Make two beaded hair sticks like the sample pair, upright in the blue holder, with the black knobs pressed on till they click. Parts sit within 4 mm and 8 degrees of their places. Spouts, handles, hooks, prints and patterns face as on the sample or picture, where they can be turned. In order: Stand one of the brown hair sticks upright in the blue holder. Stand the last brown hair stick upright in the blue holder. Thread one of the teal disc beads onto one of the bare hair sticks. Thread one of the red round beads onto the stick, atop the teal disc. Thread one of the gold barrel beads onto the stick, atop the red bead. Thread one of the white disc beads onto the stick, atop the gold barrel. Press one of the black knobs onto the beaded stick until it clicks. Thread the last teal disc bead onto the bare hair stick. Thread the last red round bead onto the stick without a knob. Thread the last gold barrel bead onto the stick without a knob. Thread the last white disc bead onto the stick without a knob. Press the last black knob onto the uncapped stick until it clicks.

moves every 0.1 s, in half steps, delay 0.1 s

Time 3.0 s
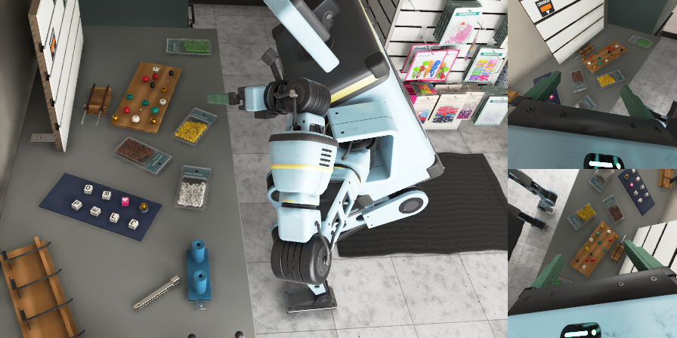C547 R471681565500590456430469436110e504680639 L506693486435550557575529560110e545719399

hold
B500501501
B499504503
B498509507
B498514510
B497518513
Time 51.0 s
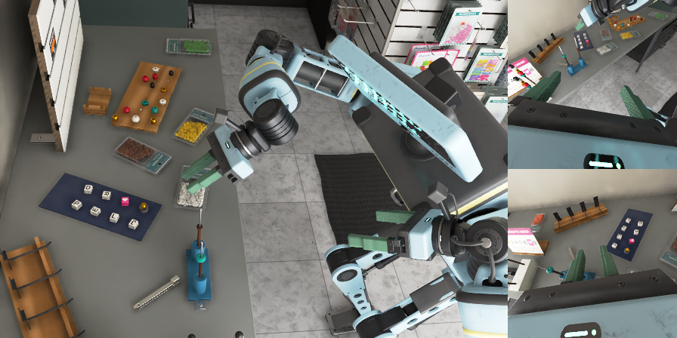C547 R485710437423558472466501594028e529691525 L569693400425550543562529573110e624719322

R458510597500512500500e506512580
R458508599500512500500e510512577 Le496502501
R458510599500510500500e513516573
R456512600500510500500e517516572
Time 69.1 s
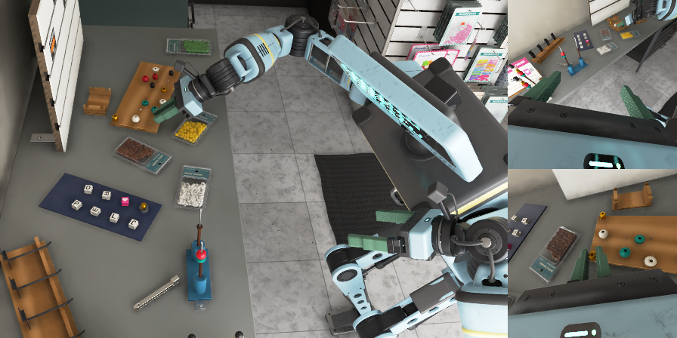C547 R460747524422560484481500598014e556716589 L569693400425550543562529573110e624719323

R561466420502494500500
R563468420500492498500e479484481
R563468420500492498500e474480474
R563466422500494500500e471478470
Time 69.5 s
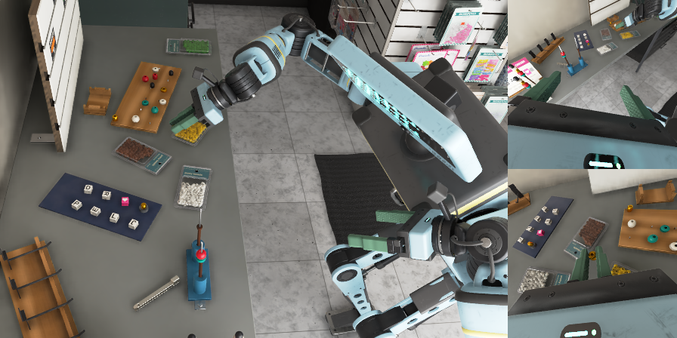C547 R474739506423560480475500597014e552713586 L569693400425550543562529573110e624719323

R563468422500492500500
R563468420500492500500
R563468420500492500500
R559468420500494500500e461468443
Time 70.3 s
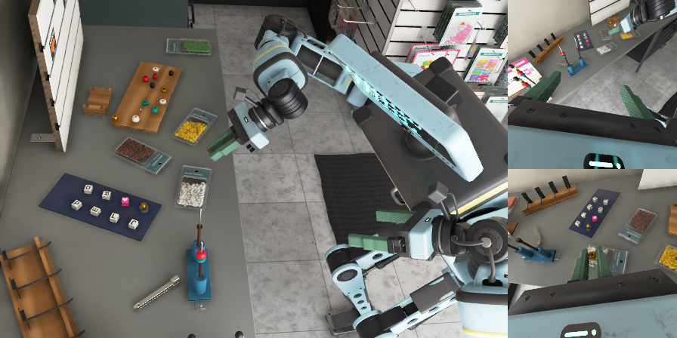C547 R498724469425560472465500594014e536703563 L569693400425550543562529573110e624719323

R509466398500492500500e474468405
R507468398500492500500e480474406
R507468400498494500500e486476409
R507468400498494500500e494474406
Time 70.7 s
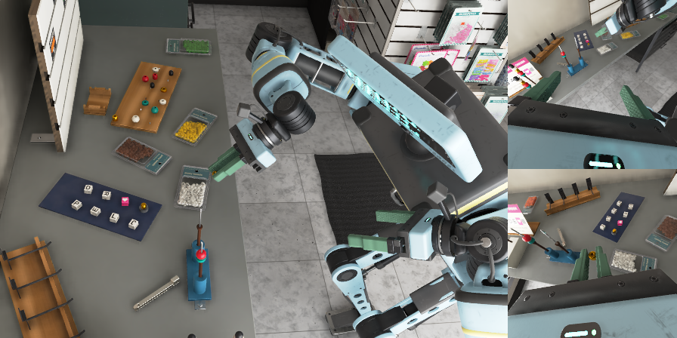C547 R499717447427561468460500592014e530696542 L569693400425550543562529573110e624719323

R509466398500492500500
R509468398500492500500
R507468398498492500500
R507468402498492502500
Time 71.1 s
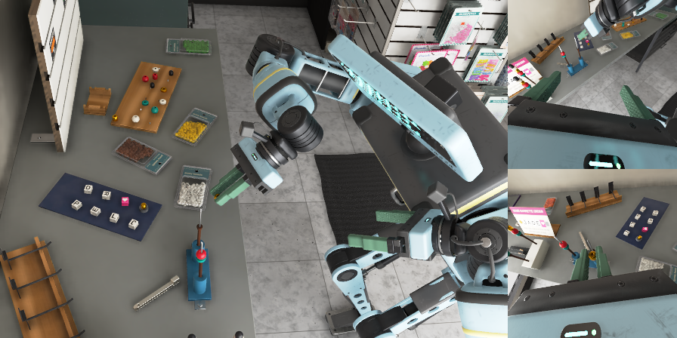C547 R501710424429561464455500589014e529691521 L569693400425550543562529573110e624719323

R505478414498492502500
R502492433500494502500
R498504458500494500500
R495510483e503500491
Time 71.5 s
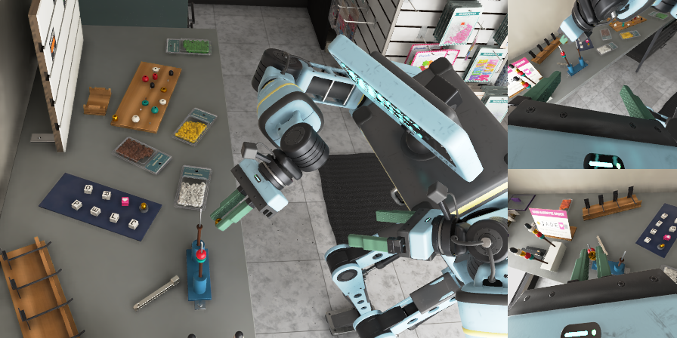C547 R502707407431561461451500587014e532689504 L569693400425550543562529573110e624719323

R497508496
R500502500
hold
hold
hold
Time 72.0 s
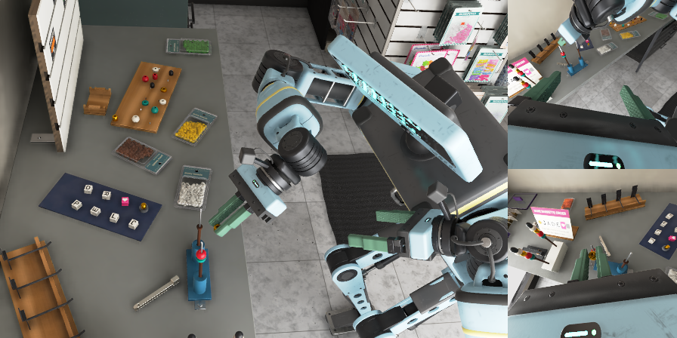C547 R501708405431560460450500586014e533689503 L569693400425550543562529573110e624719323

hold
R500502502
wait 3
R491500493
R482502487
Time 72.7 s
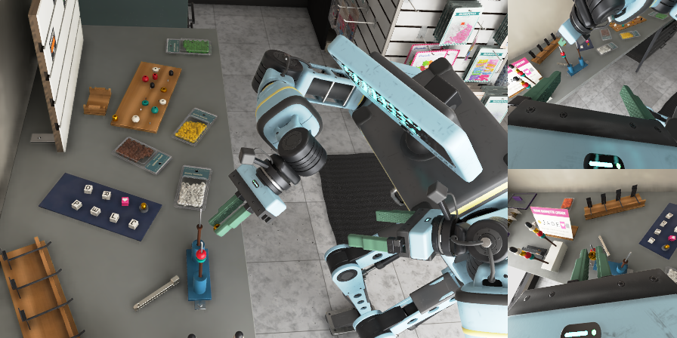C547 R501708406431560460450500586014e533689503 L569693400425550543562529573110e624719323

R477502483
R475502484
R480500487
R486502490
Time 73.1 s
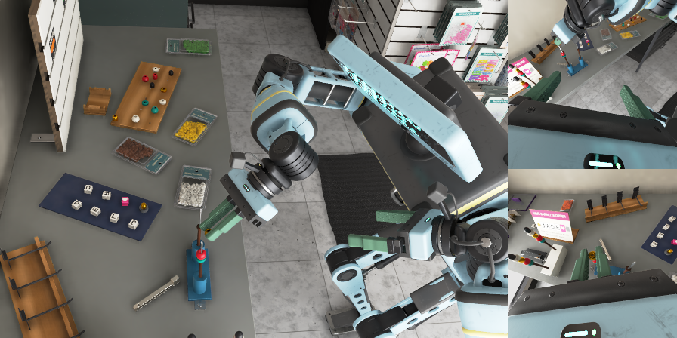C547 R497709403431561460450500587014e533691500 L569693400425550543562529573110e624719323

R493504495
R497508496
R497510496
R497512496
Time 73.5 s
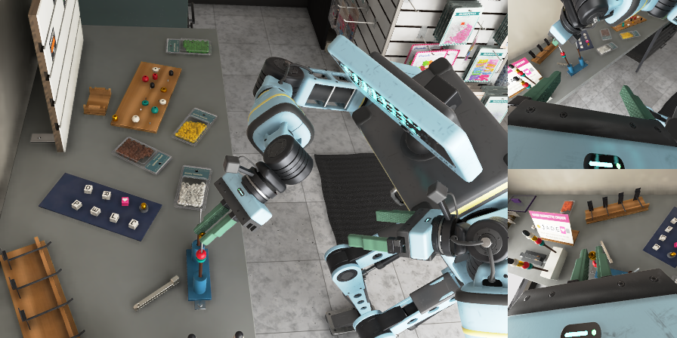C547 R495710401431561460450500587014e533691498 L569693400425550543562529573110e624719323

R498512498
R500514500
R500516502
R500520500
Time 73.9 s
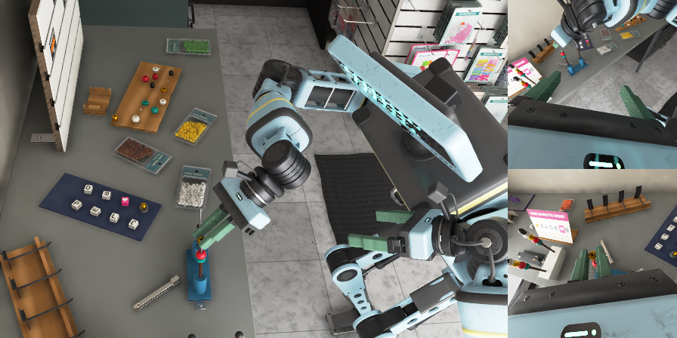C547 R494713401431561460450500587014e533693498 L569693400425550543562529573110e624719323

R500524500
R500528500
R500522500
R500512500
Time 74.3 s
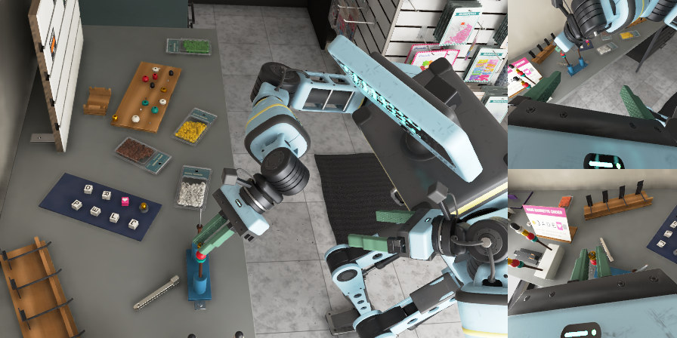C547 R494718401431561460450500587014e532696499 L569693400425550543562529573110e624719323

hold
hold
hold
R500502500500500500510
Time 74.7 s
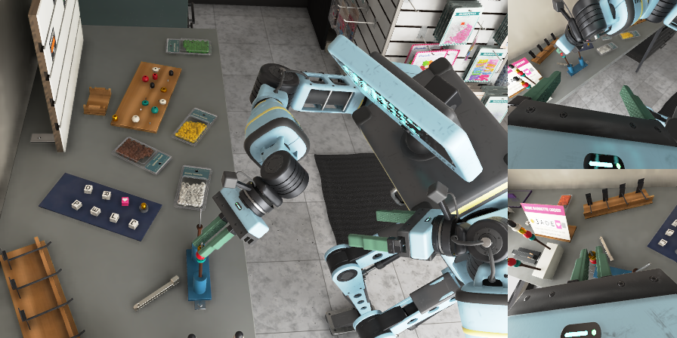C547 R494719401431560460450500586014e532696499 L569693400425550543562529573110e624719323

R500502500500500500509
hold
hold
R502494502
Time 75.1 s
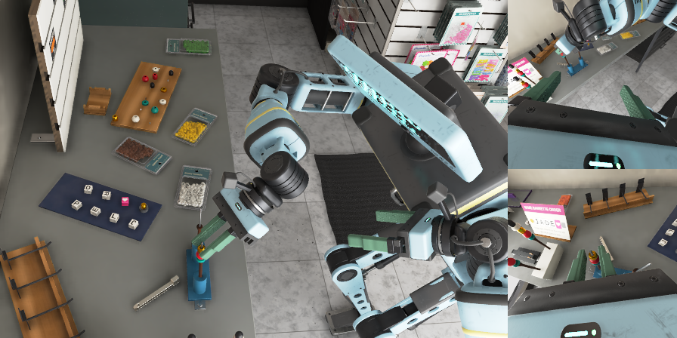C547 R494719401431560460450500586023e532696499 L569693400425550543562529573110e624719323

R505486503
R509466509500502500500
R515444518500504500500
R514442538500506500500
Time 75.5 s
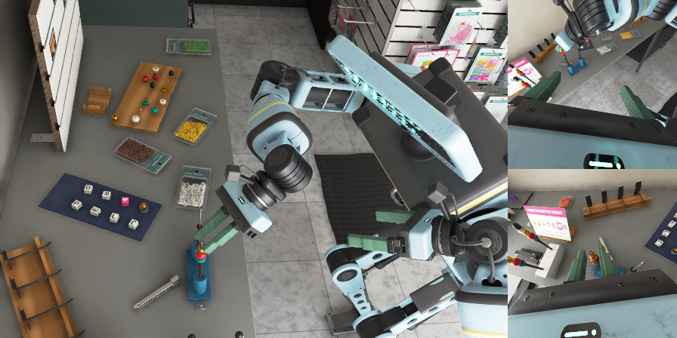C547 R496714402431560461451500587023e532694499 L569693400425550543562529573110e624719323

R507456562500506500500
R494474584500506500500e489482572
R487488599500508500500e487492587
R484498606500508500500e488502595
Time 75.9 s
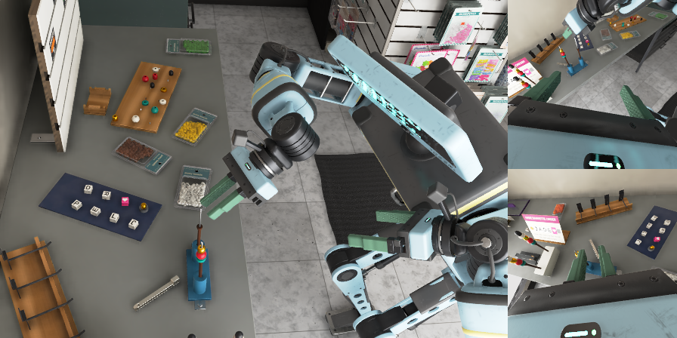C547 R497705417428560464455500589023e531689510 L569693400425550543562529573110e624719323

R484502608500508500500e492508596
R484502610500508500500e498510595
R484502610502508500500e505510598
R484500606502508500500e510512594
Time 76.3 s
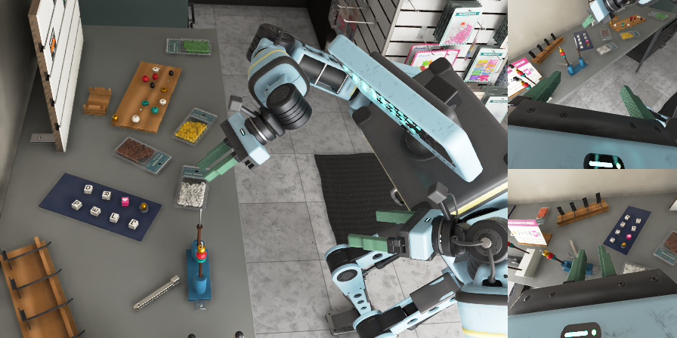C547 R493705445426560469461500592023e530691536 L569693400425550543562529573110e624719323

R484500606500508500500e516514593
R484502608500508500500e524512593
R484500608500508500500
R484498608500508500500
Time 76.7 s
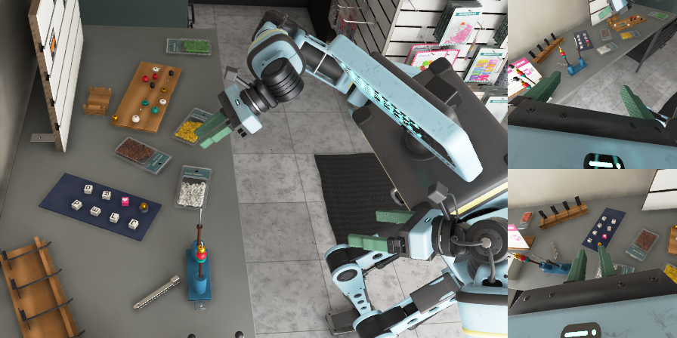C547 R490706466424559473466500594023e533693552 L569693400425550543562529573110e624719323

R484498606500508500500
R484500608500508500500
R484500608500508500500e550518579
R484500610500508502500
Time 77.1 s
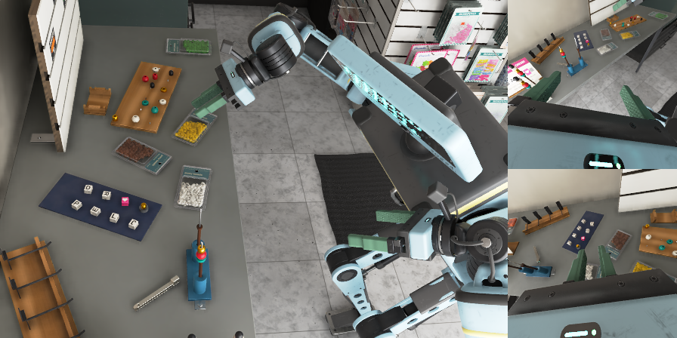C547 R487705489423559477471500596023e541698571 L569693400425550543562529573110e624719323

R484500608500506502500
R484502608500508500500
R482502606500508500500
R479510602500508500504
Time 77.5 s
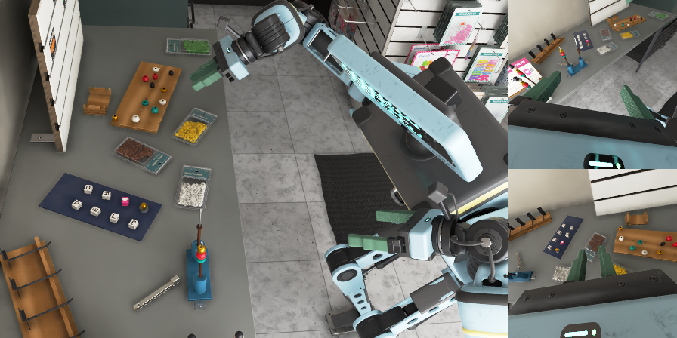C547 R483706514421558481477500597023e554704587 L569693400425550543562529573110e624719323

R474522599500508500500
R470534596500508500500
R467544592500508500500
R465548592500508502500
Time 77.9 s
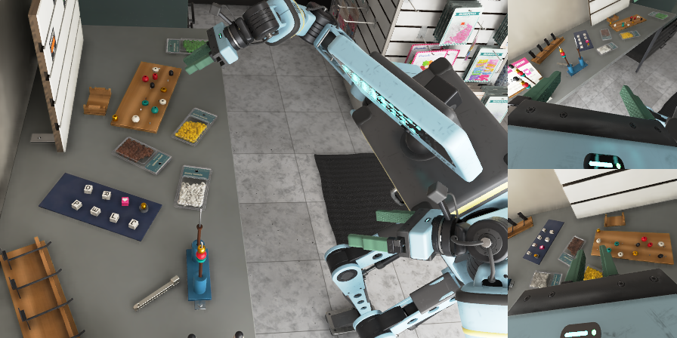C547 R477711535420558486482500598027e566710596 L569693400425550543562529573110e624719323

R463550591500508502500
R463552591500508500500
R465550590498508500500
R465548588498508502500
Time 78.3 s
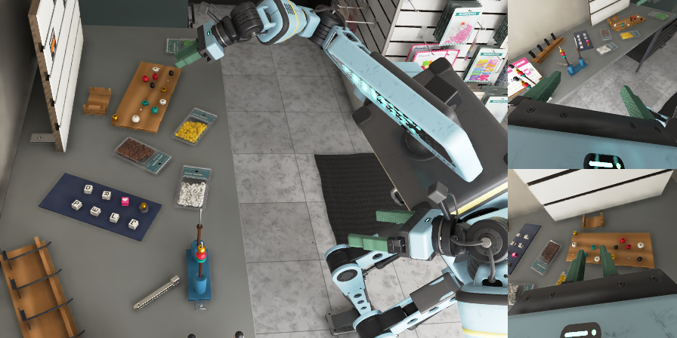C547 R470723556419558491488500599027e574714601 L569693400425550543562529573110e624719323

R463550591500508502500
R465552590500508500500
R465550588500508500500
R467548576500508502500
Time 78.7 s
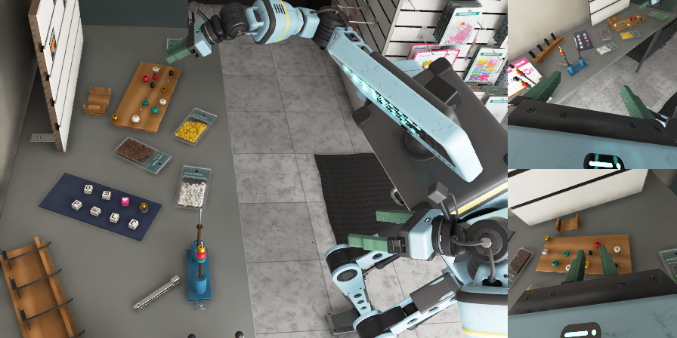C547 R461735578418558496495500600027e579715603 L569693400425550543562529573110e624719323

R469550559500508502500
R473546536500506500500
R482534515500504500500
R491518505
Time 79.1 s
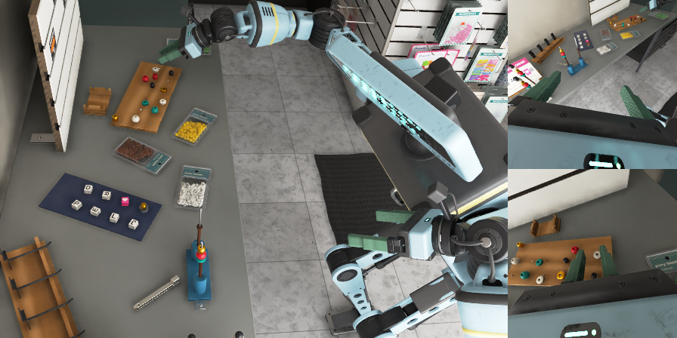C547 R456744587418557499499500600027e577716602 L569693400425550543562529573110e624719323

R498506500
hold
hold
hold
R496508501
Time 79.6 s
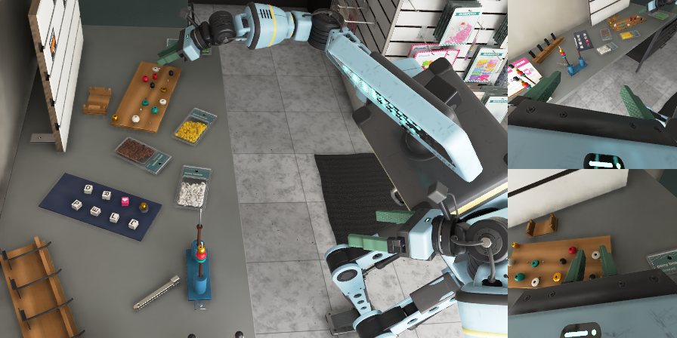C547 R455746587418557499499500600027e576717601 L569693400425550543562529573110e624719323

R490518501500502500500
R486528502
R484530502
R488528502
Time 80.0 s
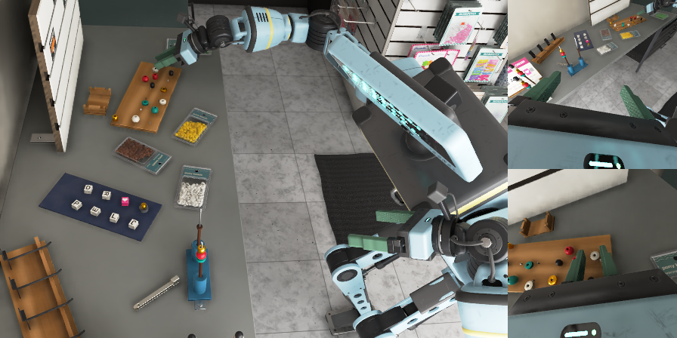C547 R453750588418557500500500600027e574717601 L569693400425550543562529573110e624719323

R490522501
R494514501
R496506501
hold
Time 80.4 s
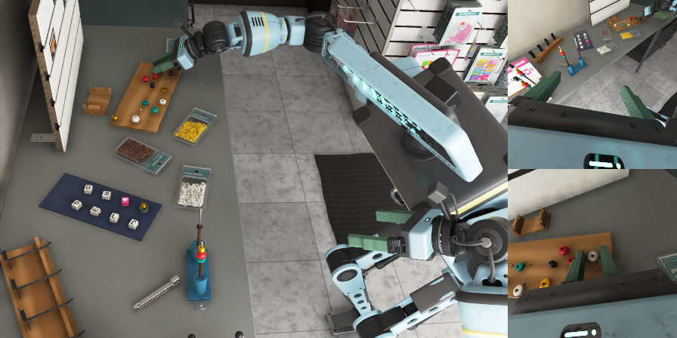C547 R451754588418557500500500600027e572718600 L569693400425550543562529573110e624719323

hold
R500500500500500500494
hold
R500500500500500500494
hold
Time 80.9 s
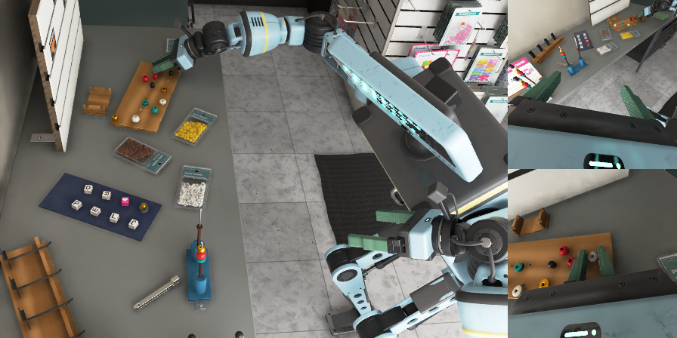C547 R451754588418557500500500600021e572718600 L569693400425550543562529573110e624719323

R502500500500500500494
hold
R500500500
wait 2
R500492500
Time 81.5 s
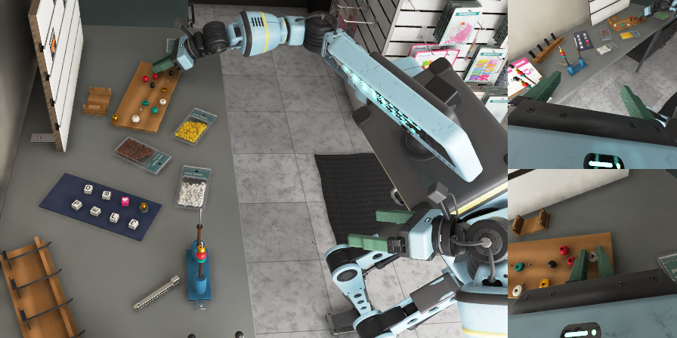C547 R451754588418557500500500600018e572718600 L569693400425550543562529573110e624719323

R501482496
R506464483500498500500
R509448468500496500500
R515436449500494500500
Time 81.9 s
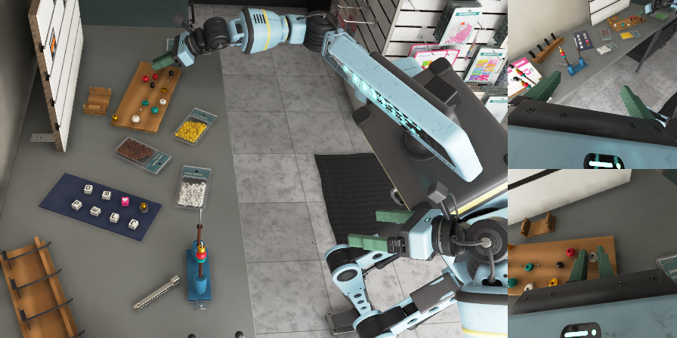C547 R452747584418557499499500600018e572717600 L569693400425550543562529573110e624719323

R518430433500494500500
R521430426500492500500
R523430422500492500500
R523430422500492500500
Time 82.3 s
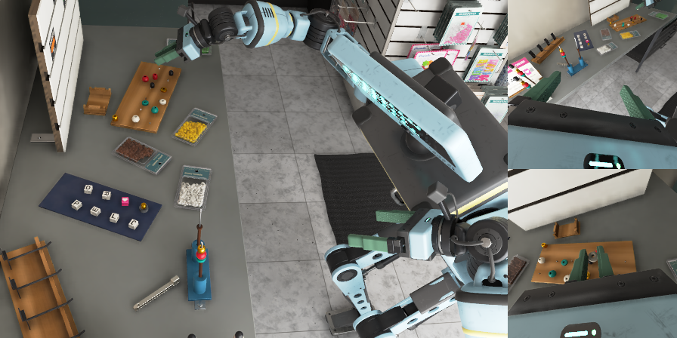C547 R456733571418557495494500600018e572716600 L569693400425550543562529573110e624719323

R521432422500492498500
R520438420500492498500
R524448418500492500500e474486486
R527464411500492500500e474486486
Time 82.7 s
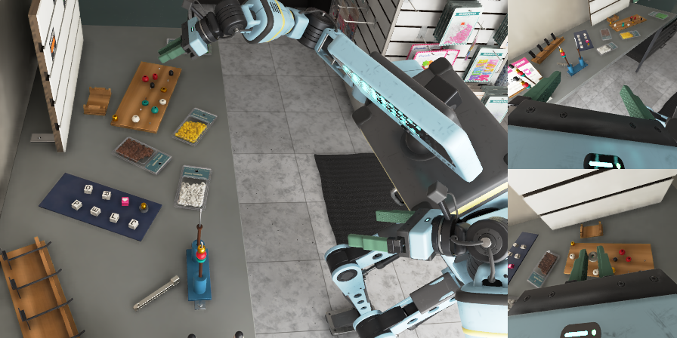C547 R460719553419557490488500599018e567714597 L569693400425550543562529573110e624719323

R528478405500492500500e469488480
R527490399502492500500
R527492399500492500500
R529492400500492500500
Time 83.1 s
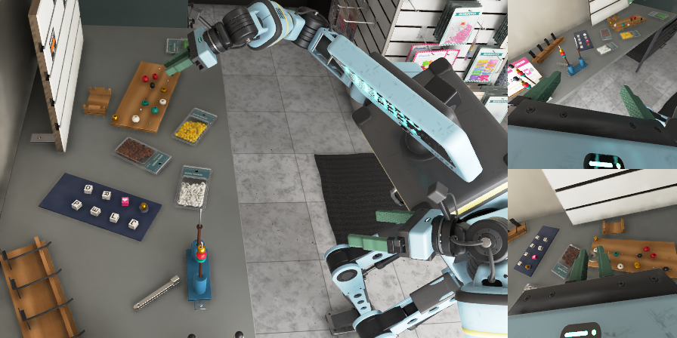C547 R466714532419557486483499598018e560712593 L569693400425550543562529573110e624719323

R531494398500492500500
R529492399500492500500e455484458
R529492399500492500500e454480452
R529492399500492500500
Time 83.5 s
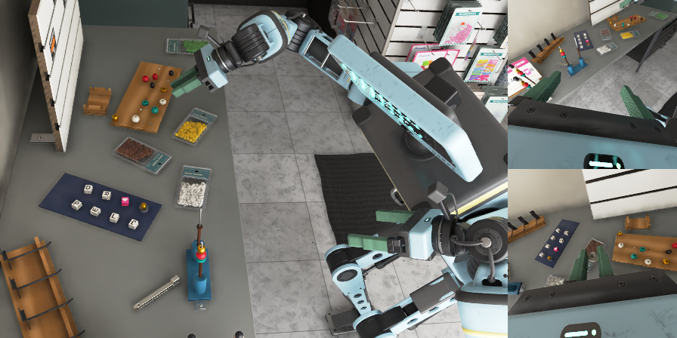C547 R473712509420557481477500597018e551710585 L569693400425550543562529573110e624719323

R529494399500492498500
R529492399500492500500
R529492400500492500500e457480432
R529492399500492500500e461478429
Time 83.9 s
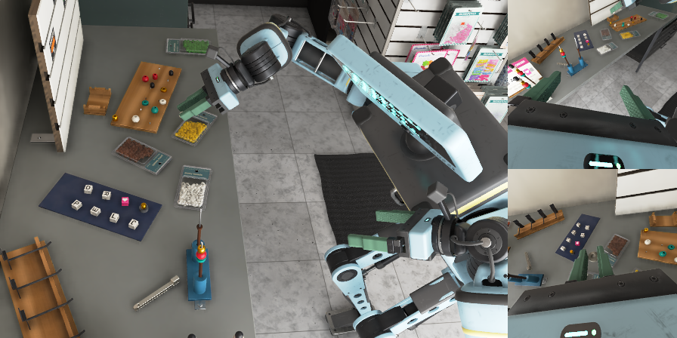C547 R479711486421557476471500596018e540707571 L569693400425550543562529573110e624719323

R529492399500492500500e464478424
R529494397500492500500
R529492400500492500500
R531492398500492500500
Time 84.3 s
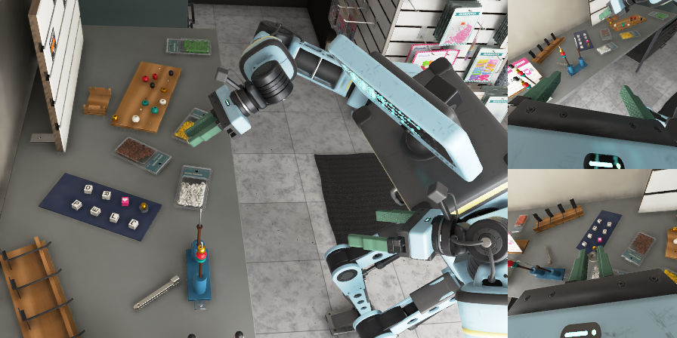C547 R486709464423557472465500594018e532702555 L569693400425550543562529573110e624719323

R529492400500492500500
R529492399500492500500e489480413
R529492399500492502500e495478412
R531492398498490502500e499484411
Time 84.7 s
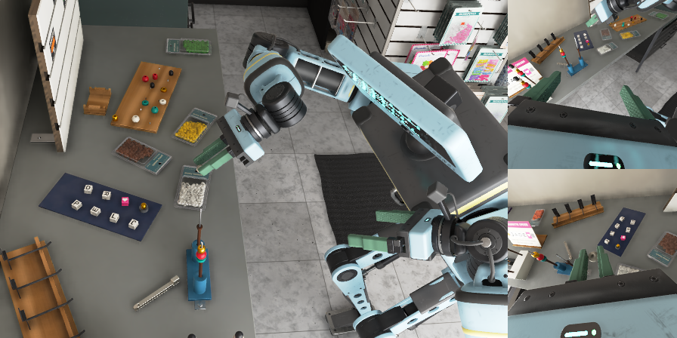C547 R492707441425558467460500592018e528698535 L569693400425550543562529573110e624719323

R529492400498492500500e505484410
R529492399500492500500
R529494400500492500500
R523500414500492500500
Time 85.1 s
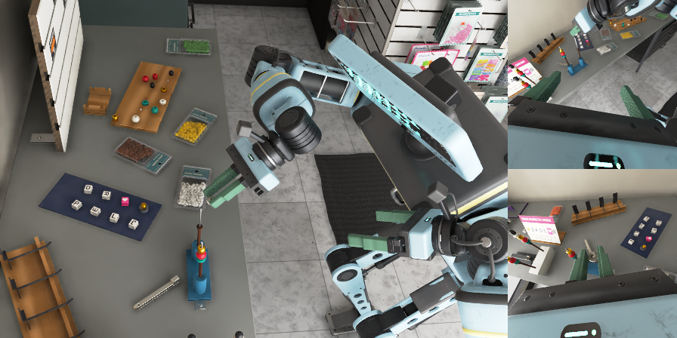C547 R499706419427557463454500589018e529695515 L569693400425550543562529573110e624719323

R514508433498492500500
R506514461498494500500
R501514482500496500500
R499508494
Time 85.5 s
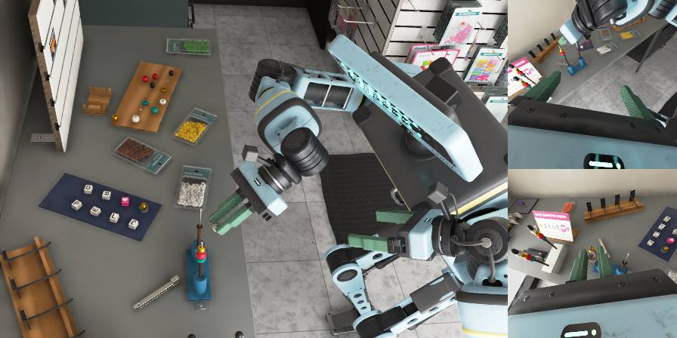C547 R501708406429557459450500587018e531695503 L569693400425550543562529573110e624719323

hold
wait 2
R491502495
R482504489
R478504485
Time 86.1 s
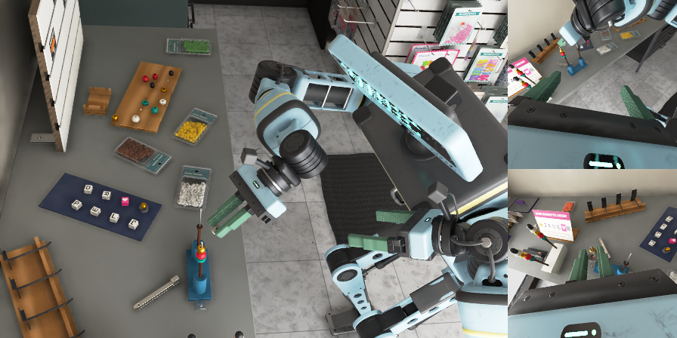C547 R500708405429557459450500587018e531696502 L569693400425550543562529573110e624719323

R478502485
R482502487
R486502490
R491504495
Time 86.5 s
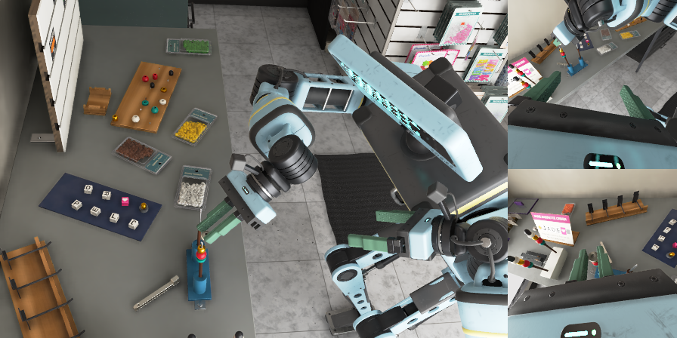C547 R496709402429558459450500587018e532697498 L569693400425550543562529573110e624719323

R495506497
R497510496
R499512496
R500512498
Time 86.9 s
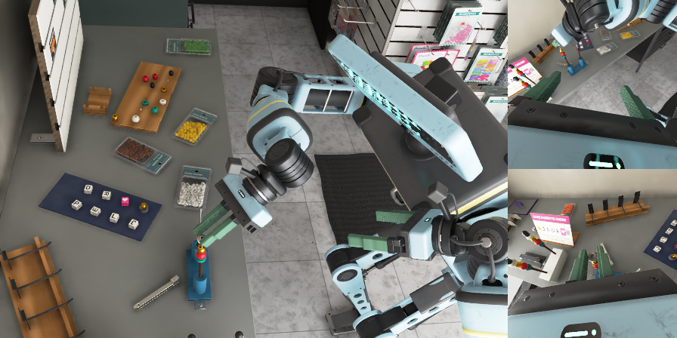C547 R494711401429557459450500587018e532698498 L569693400425550543562529573110e624719323

R500512500
R500514502
R500516502
R498514500
